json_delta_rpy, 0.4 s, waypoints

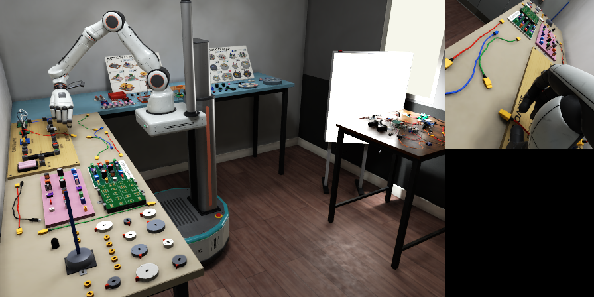R 545 -62 902, 9 4 -100, 4 100 4, 14, tips 24 41 154, 25 92 157, 9 62 105, -14 57 94, -31 56 84. Base. Camera 618 1889 1516, -41 -83 -39, -89 45 -2

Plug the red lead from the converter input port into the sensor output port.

{"arm": {"position": {"x": -6.1, "y": 22.1, "z": -35.0}, "rotation": {"roll": -0.9, "pitch": -7.8, "yaw": -9.6}, "grip": 0.11, "thumb": {"thumb_x": -0.1, "thumb_y": 0.2, "thumb_z": 0.8}, "index": {"index_x": -0.3, "index_y": 0.0, "index_z": -0.7}, "middle": {"middle_x": -0.1, "middle_y": -0.1, "middle_z": -0.5}, "ring": {"ring_x": 0.0, "ring_y": -0.1, "ring_z": -0.7}, "little": {"little_x": 0.9, "little_y": 0.2, "little_z": -0.5}}, "base": {"forward": 0.1, "left": 0.1, "turn_left": 0.0}}
